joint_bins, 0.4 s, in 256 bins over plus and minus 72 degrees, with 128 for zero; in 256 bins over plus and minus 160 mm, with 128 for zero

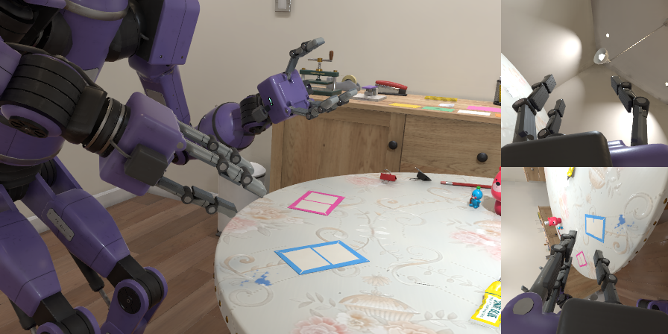R joints 86 108 -72 130 -34 6 -139, 561 -167 863, 51 70 -50, -48 -25 -84, 40. L joints 17 31 10 138 136 -2 -23, 537 193 992, 81 -36 46, -50 0 87, 96. Torso joints 277. Camera 876 -670 1061, -48 83 -27, 86 51 3

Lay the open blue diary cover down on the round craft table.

128 131 129 129 136 129 126 80 128 128 128 128 128 128 128 191 128
